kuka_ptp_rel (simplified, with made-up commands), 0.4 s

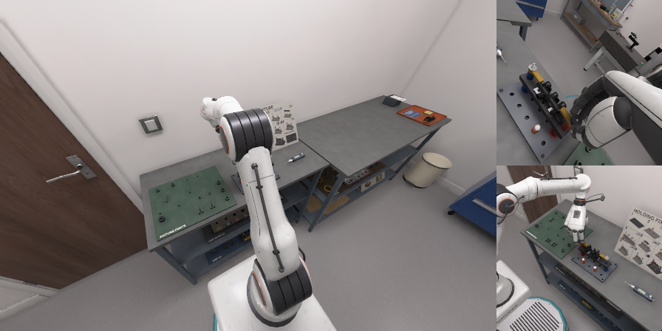R joints 6 32 80 -62 124 108, 566 -141 163, 0 -1 -100, -90 -43 0, 17, tips 16 46 176, 34 83 177, 9 86 177, -14 60 80, -31 60 72. Torso joints 525. Base. Head -28 45. Camera 15 118 745, 63 -34 -70, -47 -88 0

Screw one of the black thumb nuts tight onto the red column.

PTP_REL {A1 8.35, A2 6.29, A3 -10.06, A4 11.31, A5 14.11, A6 23.67}
GRIP(1.0)
SET_thumb({thumb_x 3.4, thumb_y 1.2, thumb_z -0.5})
SET_base({forward -0.1, left -0.3, turn_left -0.02})
